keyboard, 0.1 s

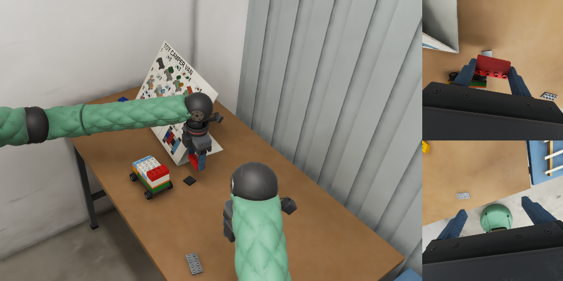R 106 737 499, 0 100 0, 46 0 -89, 110. L -2 886 940, 0 100 0, 45 0 -89, 62. Base. Camera 993, 3 65 76, 100 -5 0

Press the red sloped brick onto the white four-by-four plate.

L> a9 r6 s1 q8 x10
